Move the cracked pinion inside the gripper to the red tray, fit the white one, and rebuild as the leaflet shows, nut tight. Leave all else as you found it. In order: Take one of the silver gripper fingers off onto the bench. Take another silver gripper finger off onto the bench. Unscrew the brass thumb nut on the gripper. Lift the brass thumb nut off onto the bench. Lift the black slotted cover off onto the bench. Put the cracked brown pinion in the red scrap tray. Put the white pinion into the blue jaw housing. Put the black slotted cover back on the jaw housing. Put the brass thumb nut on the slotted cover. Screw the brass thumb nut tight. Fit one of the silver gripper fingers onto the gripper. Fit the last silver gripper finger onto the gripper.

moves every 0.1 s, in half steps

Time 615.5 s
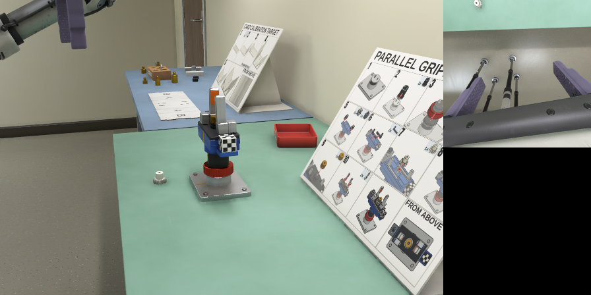C518 R444521435500600500543500410110e434497518

hold
B504502500
B514506500
B527512500
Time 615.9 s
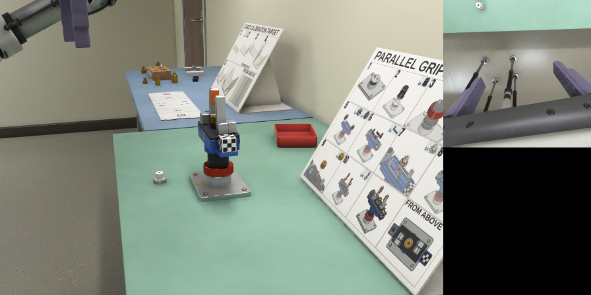C518 R446521438501600500543500410110e435497520

B539518500
B549523500
B555525500
B556526500
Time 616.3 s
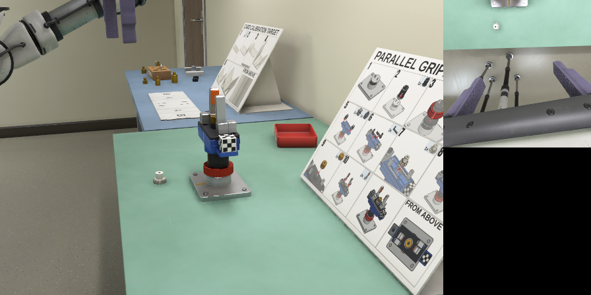C518 R459521453500600500543500410110e449497536

B553525500
B547522500
B538517500
B526511500
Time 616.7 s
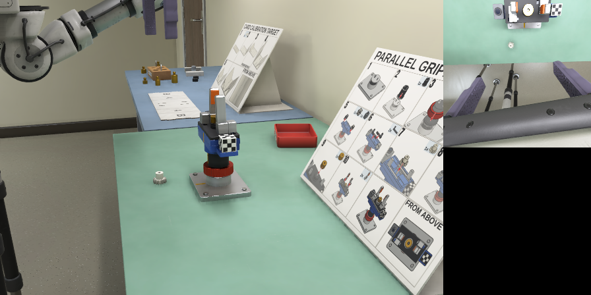C518 R475521472500600500543500410110e463497553

B512505500
hold
hold
hold
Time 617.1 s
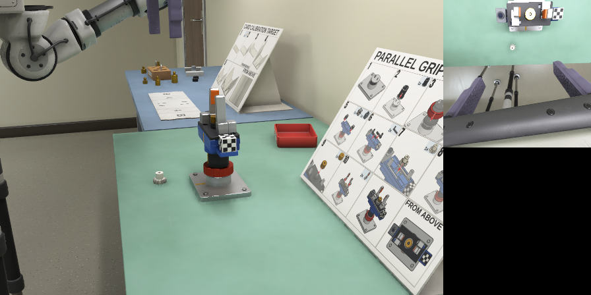C518 R475521472500600500543500410110e466497556

hold
hold
hold
R525512505500506500460
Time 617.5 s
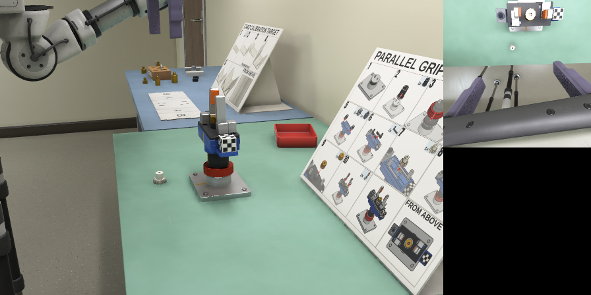C518 R476521473500600500542500409110e465497556

R550526513500512500460
R568540519500516502460e498512514
R575544520500516500460e496508515
R572544518500516498460e505522510
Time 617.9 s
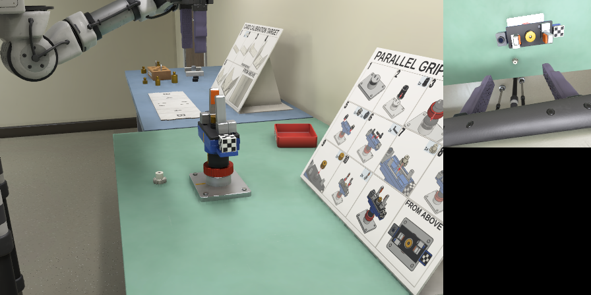C518 R490529477500600500532500405071e466500558

R562544515500516500460e511530505
R545544509500512500470e503512506
R527540505500508500500e493494509
R513524505
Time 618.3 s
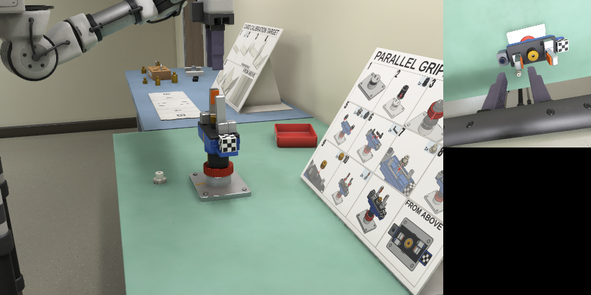C518 R499538479499600500524500403034e467503559

R504508502500502498500
R500500500
hold
R498504498
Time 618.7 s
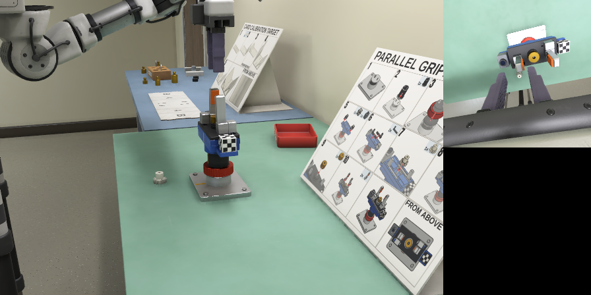C518 R499539479500600500524500403034e466503560

R495526494500500502500
R493552493500500504500
R493564493498500504500
R496560496498500504500
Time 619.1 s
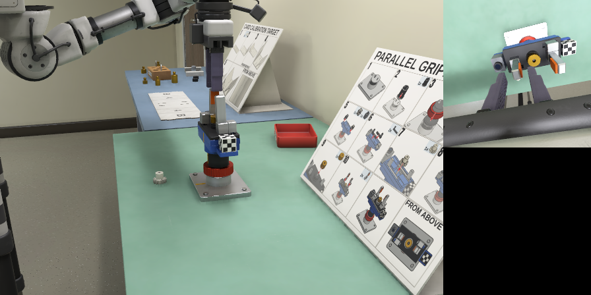C518 R498549478498600499524500403034e468508560

R498548498
R500536498
R500522500
hold
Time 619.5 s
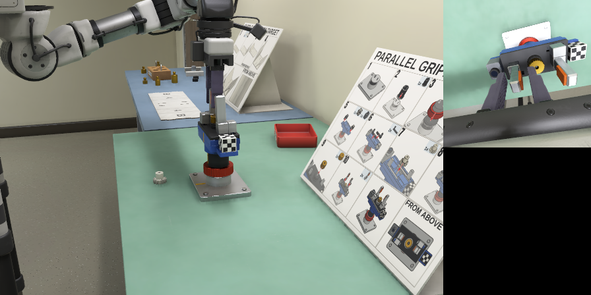C518 R498556478497600500524500403034e469512561

hold
R500498500500500500466
hold
hold
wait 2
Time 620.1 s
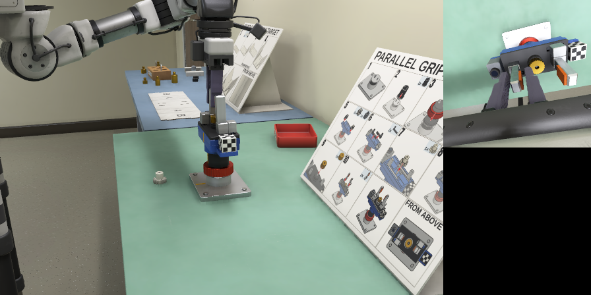C518 R498555478497600500524500403019e468512561

hold
hold
hold
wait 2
R502500500498500504500
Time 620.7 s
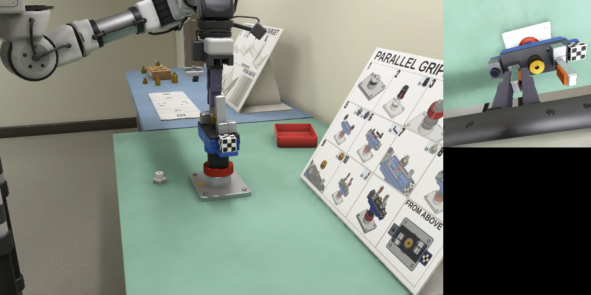C518 R498555478497600500524500403014e469512561

R504498500497500508500
R504496502497500510500
R504494502497500510500
R504492502
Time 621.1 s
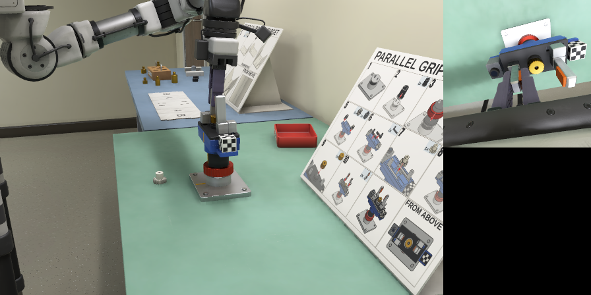C518 R498555477490600498524500403015e469513560

R504490502
R502494502
R502494500500500500500
hold
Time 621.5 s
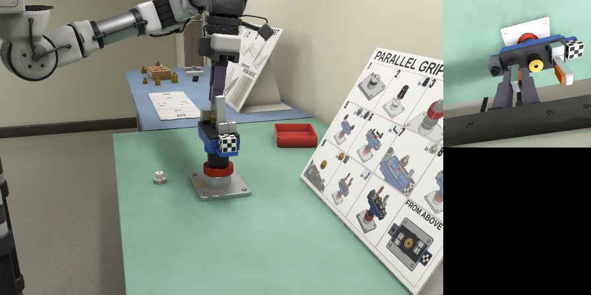C518 R498554478489599497524500403014e469513560

hold
hold
R502484502
R500470504
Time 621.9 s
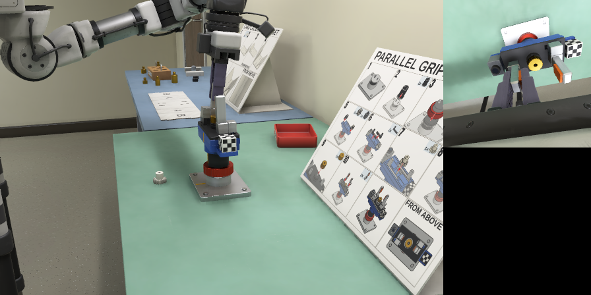C518 R499552478489599497524500403014e469513560

R487464511502500498500
R466468520502500496500
R443484532502500496500
R428510542502500496500
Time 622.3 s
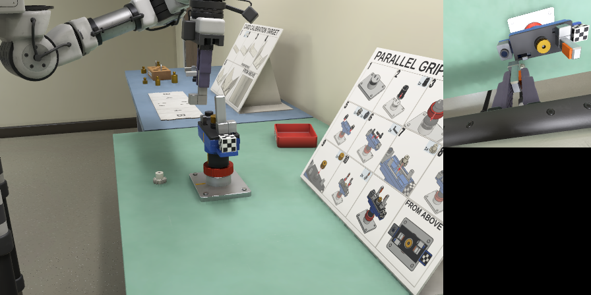C518 R490547483492600498524500403014e466509565

R428542542502500496500
R435568535502500496500
R447584530502500496500
R452588525502500496500
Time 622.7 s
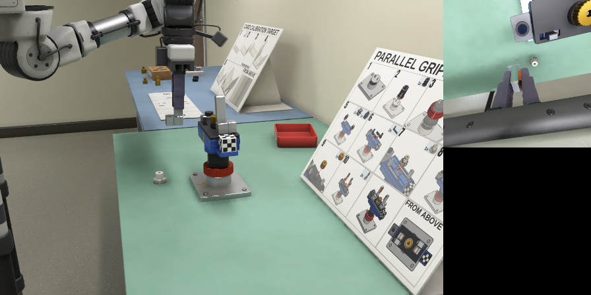C518 R477562490496600499524500403014e459514576

R458586523502500496500
R464582520500500496500
R474574517500500496500
R479562512500500496500
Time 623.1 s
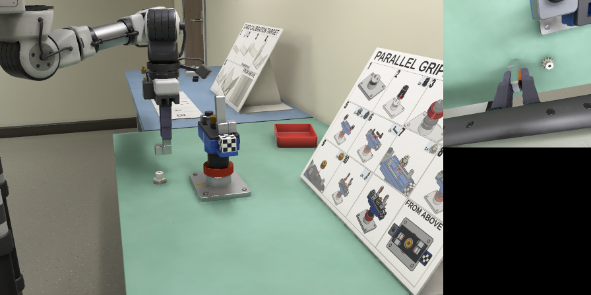C518 R471579494499600500524500403014e455522582

R487548507
R494536503502500498500
R498524500
R500516500
